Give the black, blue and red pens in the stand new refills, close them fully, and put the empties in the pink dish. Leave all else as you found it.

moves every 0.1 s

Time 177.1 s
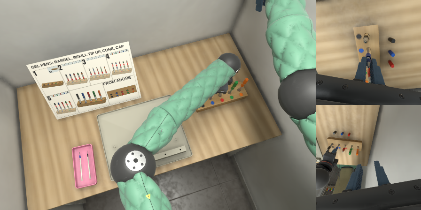C568 R597668411519595476579500562029e582614295 L564740360500600500505500600011e484655264

L500503498500523500500e509510504
L499501498500544500500
L499501499500554500500e508509503
L499500499500556500500
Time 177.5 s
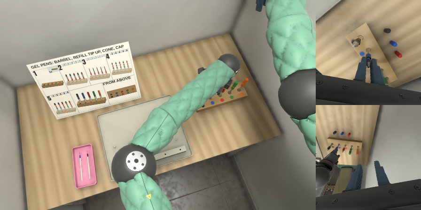C568 R597668411519595476579500562029e582613295 L564741360500600500556500583011e485655264

L500501498500556500500
L499501498500556500500e506510502
L499500498500556500500
L500500498500556500500e506511502
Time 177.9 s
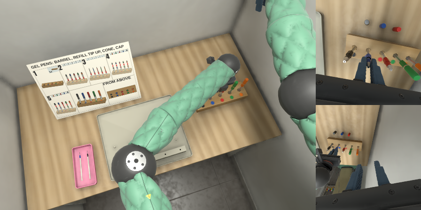C568 R597669411519595476579500562029e582613295 L564741360500600500599500516011e484656264

L500500498500558500500e506511502
L500500498500558500500e507510503
L499500498500556500500e507510503
L499500498500555500500e507510503
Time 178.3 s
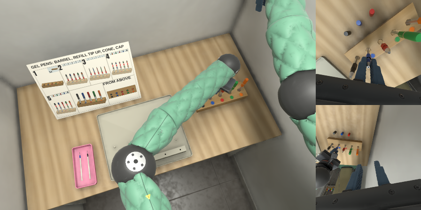C568 R597669411519595475579500562029e582614295 L564741360500600500577500437011e484657264

L500500498500556500500e508508503
L500500498500557500500
L500500499500557500500e508509503
L499500498500556500500
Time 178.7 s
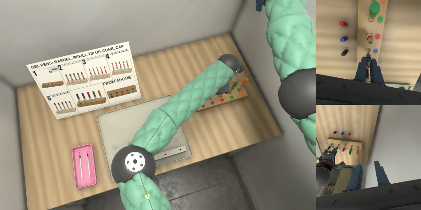C568 R597668411519595476579500562029e582613295 L564741360500600500504500400011e484658264

L499500498500556500500e507510503
L499500499500555500500
L500500499500556500500e508509503
L500500498500556500500
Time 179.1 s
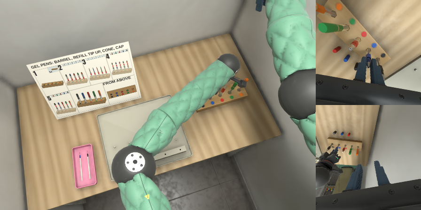C568 R597668411519595476579500562029e582614295 L564741360500600500429500429011e484659264

L499500498500556500500e508507503
L499500498500555500500
L500500498501557500500e507507503
L499500498501552500500
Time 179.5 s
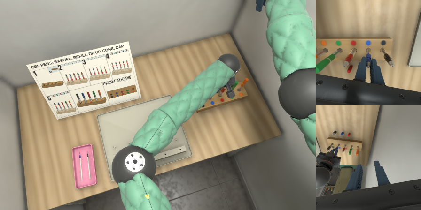C568 R597669411519595476579500562029e582613295 L564741360500600500400500505011e484659264

L499500498500532500500
L499500498500511500500
hold
hold
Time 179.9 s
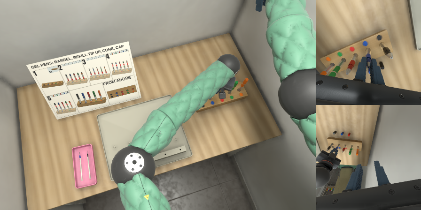C568 R597668411519595476579500562029e582613295 L564741360500600500406500534011e484659264

L500500498500499500511
hold
hold
hold
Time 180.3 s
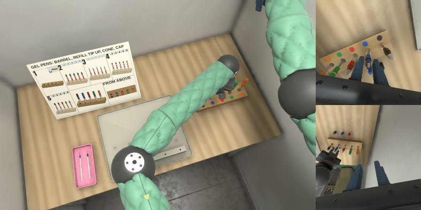C568 R597669411519595475579500562029e582614295 L564742360500600500406500534022e484660264

L500497499500496500500
L499497499500477500500e509504504
L499497498500456500500
L500497498500447500500e508504503
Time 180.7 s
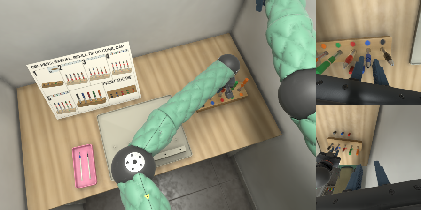C568 R597668411519595476579500562029e582613295 L564741359500600500400500491022e484659264

L500499498500444500500
L500498499500444500500e508506503
L499499499500444500500
L499497499500444500500e507507503
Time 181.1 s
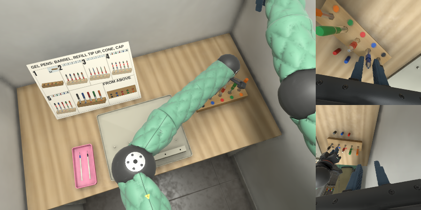C568 R597668411519595476579500562029e582614295 L564741360500600500440500420022e484659264

L499498498500445500500
L500498498500445500500e508505503
L500498499500443500500
L500497499500443500500e508506503
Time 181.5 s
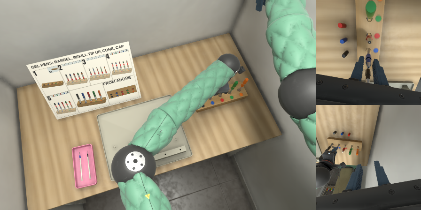C568 R597668411519595476579500562029e582613295 L564741360500600500519500402022e484658264

L500499498500444500500
L499498499500444500500e508505503
L499498499500445500500
L500498498500444500500e508504503
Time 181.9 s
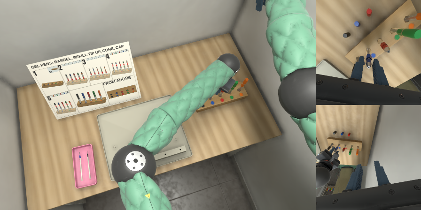C568 R597668411519595476579500562029e581612295 L564741360500600500586500448022e484657264

L500499498500443500500
L499497499501445500500e507504503
L499498499500444500500
L500498499500444500500e508506503
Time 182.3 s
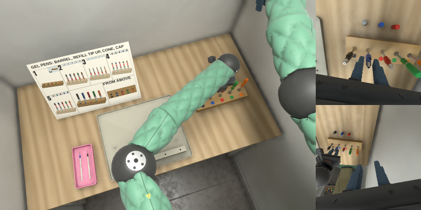C568 R597668411519595476579500562029e581612295 L564741360500600500596500528022e484656264

L500499498500444500500
L500498498501444500500e506505502
L499497498501443500500
L499498498500444500500e508504503
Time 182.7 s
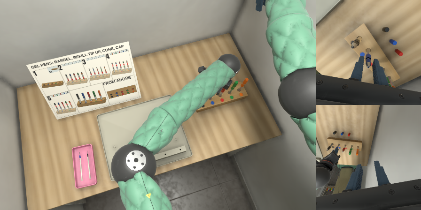C568 R597668411519595476579500562029e581613295 L564741360500600500544500590022e484655264

L500499498500447499486
L500498499500467500500
L499498499500488500500
hold
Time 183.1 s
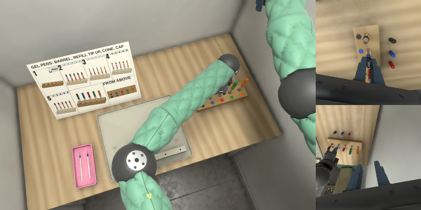C568 R597668411519595476579500562029e581613295 L564741360500600500505500600011e485655264

L499498498501504500500
L500498498500523500500e508506503
L500498499500544500500
L500498499500554500500
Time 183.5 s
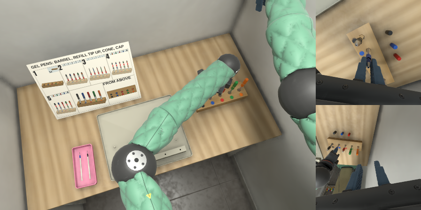C568 R597668411519595476579500562029e581613295 L564741360500600500547500588011e485655264

L499499498500555500500e506509502
L499499498500556500500
L500498499500556500500
L500498499500556500500e507509502
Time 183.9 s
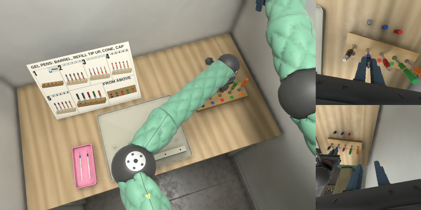C568 R597668411519595476579500562029e582613295 L564741360500600500597500524011e484657264

L500499498500555500500
L500498498500556500500e508507503
L499499498500556500500
L500498499500556500500
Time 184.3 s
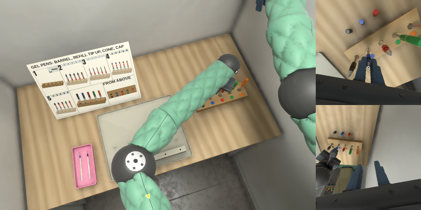C568 R597668411519595476579500562029e581613295 L564741359500600500583500445011e484657264

L500499499500555500500e508509503
L499498499500556500500
L499498498500556500500e506508502
L500498498500556500500
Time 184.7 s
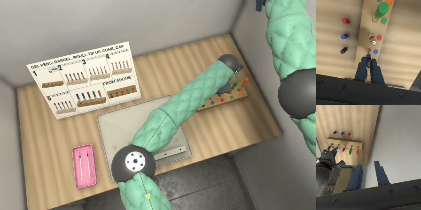C568 R597668411519595476579500562029e582613295 L564741360500600500514500401011e484658264

L500498498500556500500e508507503
L499498498500555500500
L499498499500556500500e508509503
L500499499500555500500
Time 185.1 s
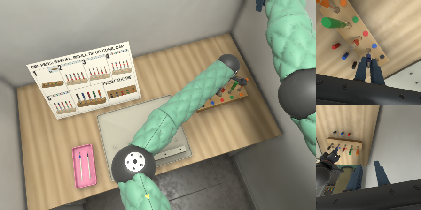C568 R597668411519595476579500562029e581613295 L564741360500600500437500422011e484658264

L500499498500556500500e508508503
L499499498500556500500
L499498499500556500500e507508503
L500498498500555500500
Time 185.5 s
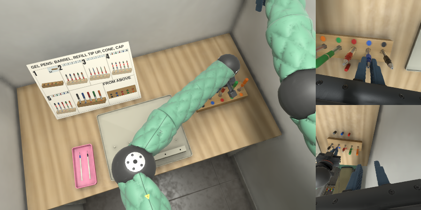C568 R597669411519595476579500562029e582613295 L564741360500600500400500495011e484659264

L500498498500552500500e508507503
L499498499500532500500
L499498498500512500500
hold
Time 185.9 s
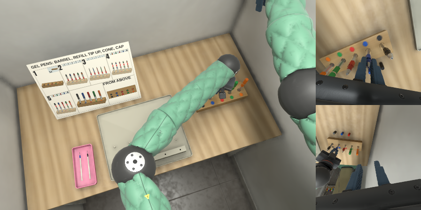C568 R597669411519595476579500562029e581613295 L564741359500600500406500534011e484659264

hold
L500498499500500500515
L500498499500500500511
hold
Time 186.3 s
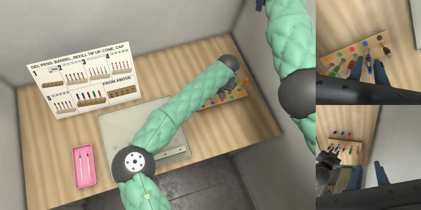C568 R597668411519595476579500562029e581613295 L564741360500600500406500533024e484659264

hold
L500499498500496500500
L500499498500477500500
L499498499500456500500e507507503
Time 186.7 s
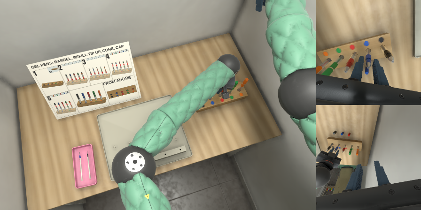C568 R597668411519595476579500562029e581613295 L564741359500600500401500511022e484659264

L499498499500447500500
L500498498500444500500e508505503
L500497499500445500500
L499498498500444500500e508505503
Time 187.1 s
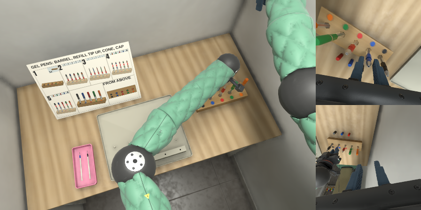C568 R597668411519595476579500562029e581612295 L564741360500600500424500435022e484658264

L499500497500445500500
L499497499500443500500e508505504
L500498499500443500500
L500498499500443500500e507507503
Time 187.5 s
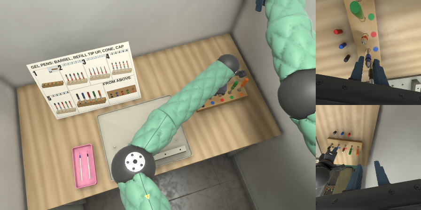C568 R597669411519595476579500562029e582614295 L564741360500600500498500400022e484658264

L500498499500445500500
L500498498500444500500e509504504
L500498498500445500500
L500498499500444500500
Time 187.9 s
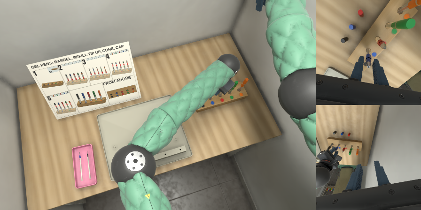C568 R597668411519595476579500562029e581613295 L564741360500600500573500431022e484657264

L500500498500444500500e508507503
L499498499500445500500
L499497499500444500500e507506503
L499499498500444500500
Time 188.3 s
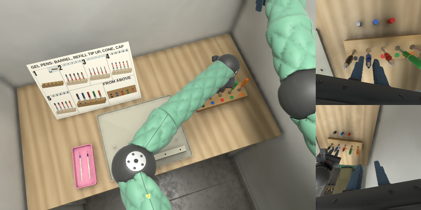C568 R597669411519595476579500562029e582614295 L564741360500600500600500508022e484657264

L500498498500444500500e508504503
L500498498500445500500
L500498499501444500500
L499500498500444500500e507508503
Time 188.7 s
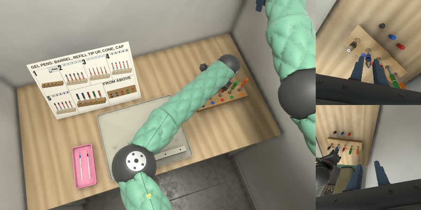C568 R597668411519595476579500562029e581613295 L564741359500600500562500579022e484657264

L499498499500445500500
L500497499500447500486e508504503
L500496499501467500500
L499498498501489500500
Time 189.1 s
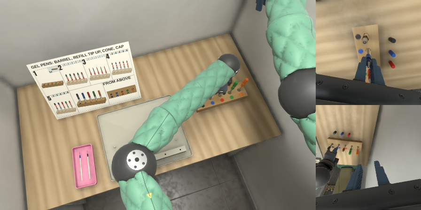C568 R597668411519595476579500562029e582613295 L564741360500600500506500600011e485655264

L499500498500498500500
L499499499500504500500
L500499499500524500500
L500500498500544500500e506510502
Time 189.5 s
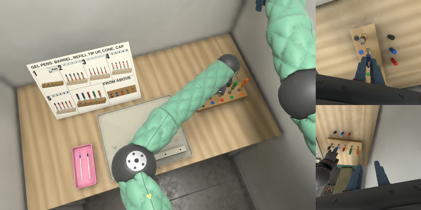C568 R597669411519595476579500562029e582613295 L564741360500600500528500596011e485656264

L499500498500554500500
L499500498500556500500e506511502
L499500498500556500500
L500500498500557500500e508508503
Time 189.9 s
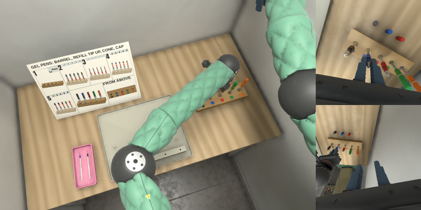C568 R597668411519595476579500562029e582614295 L564741360500600500590500545011e484657264

L500500498500556500500
L500500498500557500500
L499500498500556500500e507511503
L499500499500556500500
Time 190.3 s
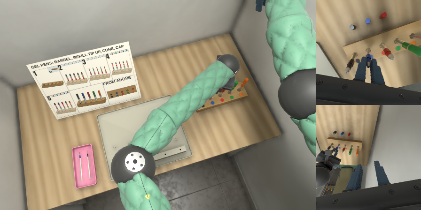C568 R597669411519595476579500562029e582613295 L564741360501600500593500463011e484658264

L500500499500556501500e509507503
L500500498500556501500
L500500498500557500500e508508503
L499500498500557500500
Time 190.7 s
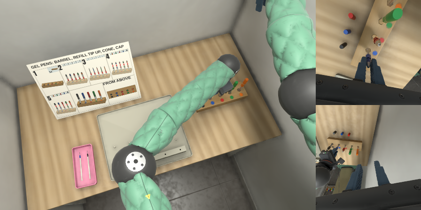C568 R597669411519595476579500562029e582613295 L564741360500600500535500406011e484658264

L499499499500556500500e508509503
L499500499500555500500
L499500498500556500500e507509503
L499500498500557500500
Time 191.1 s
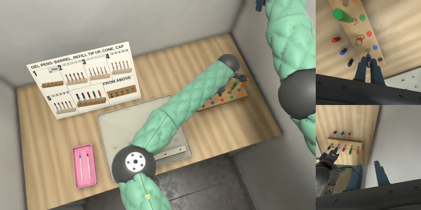C568 R597669411519595476579500562029e582613295 L564741360500600500454500411011e484659264

L499499499500557500500e508506503
L499499499500556500500
L500500498501555500500
L499500498501556500500e506509502
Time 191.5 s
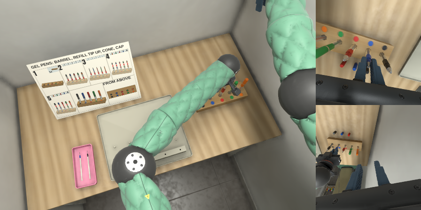C568 R597669411519595476579500562029e582613295 L564741360500600500403500474011e484659264

L499500498500555500500
L500500499500552500500e508507503
L500500499500532500500
L500499498500513500500
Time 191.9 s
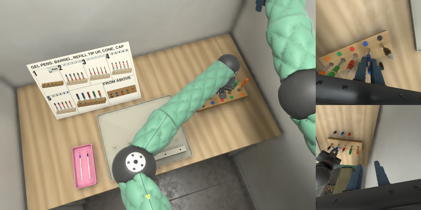C568 R597668411519595476579500562029e582613295 L564741360500600500406500533011e484659264

L499499498
hold
L499499498500499500515
L500499498500499500511
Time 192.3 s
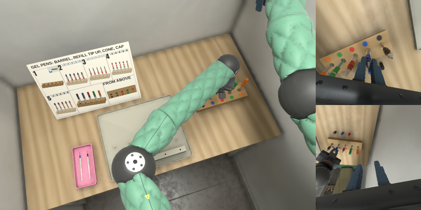C568 R597668411519595476579500562029e582613295 L564742359500600500406500534024e484659264

hold
L500498499
L499498499500496500500
L499498498500477500500
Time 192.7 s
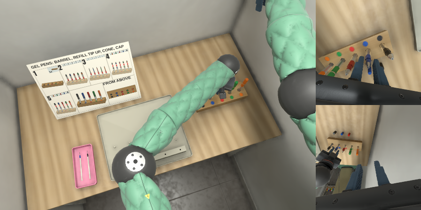C568 R597668411519595476579500562029e582613295 L564742360500600500404500528022e484659264

L500498498500456500500e508505503
L500498499500446500500
L500497499501445500500
L499498498500444500500e507507503
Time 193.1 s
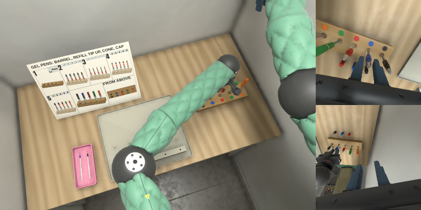C568 R597668411519595476579500562029e581613295 L564742360500600500412500452022e484659264

L499499498500444500500
L500498499500443500500e508505503
L500498499500444500500
L500497499500443500500e508505503
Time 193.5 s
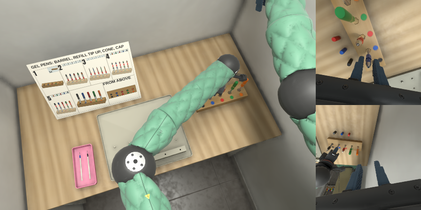C568 R597668411519595476579500562029e582613295 L564742360500600500477500403022e484659264

L500499498500445500500
L499498499500444500500e508506503
L499499498500443500500
L499497499500443500500e508505503
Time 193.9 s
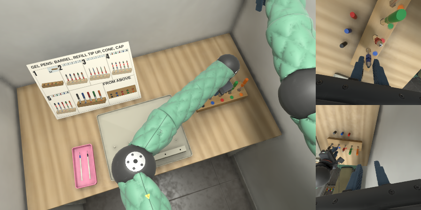C568 R597668411519595476579500562029e581613295 L564742359500600500557500418022e484658264

L500499498500445500500
L500498499500445500500e508504503
L500499498500445500500
L499497499500444500500
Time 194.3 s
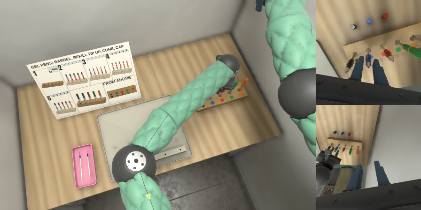C568 R597668411519595476579500562029e581613295 L564742360500600500599500487022e484657264

L499498498500444500500e507508503
L499498499500444500500e508503503
L500498499501443500500
L500498498500444500500e507505502
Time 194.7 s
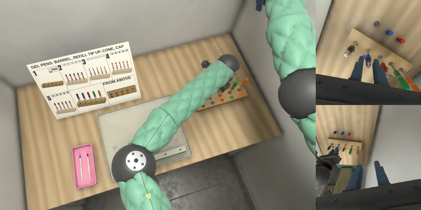C568 R597668411519595476579500562029e581613295 L564742360500600500576500565022e484656264

L500500497500445500500
L500498499500445500500e508505503
L500499498500448500486
L499497499501467500500
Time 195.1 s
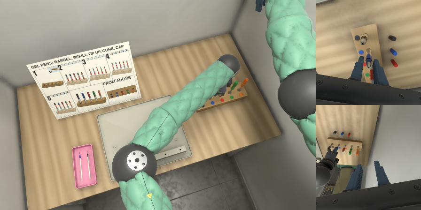C568 R597669411519595476579500562029e582614295 L564742359500600500510500600022e485656264

hold
hold
hold
hold
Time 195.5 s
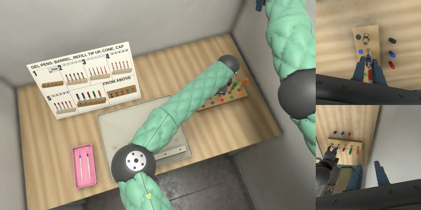C568 R597668411519595476579500562029e582613295 L564742360500600500506500600010e484656264

hold
hold
L500499498500504500500
L500499498500523500497
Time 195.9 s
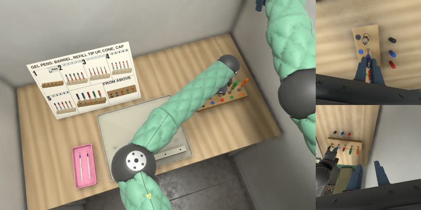C568 R597668411519595476579500562029e582613295 L564742360500600500512500599011e484656264

L500499499500544500500e508508503
L500499499500554500500
L500499498500555500500e507511503
L499499498500556500500
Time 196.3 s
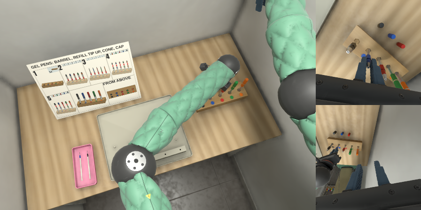C568 R597669411519595476579500562029e582614295 L564742360500600500579500561011e484657264

L499499498500556500500e507509503
L500499498500555500500
L500499498500556500500e509508504
L499499498500555500500
